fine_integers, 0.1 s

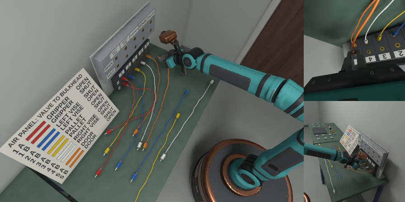R 816 -88 112, 80 -5 -60, 7 100 0, 14. Camera 429 518 897, 29 -39 -87, -78 -62 2
81637,-8766,11185,771,22149,-335,1439

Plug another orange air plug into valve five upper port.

84946,-10050,11022,-591,21727,336,37
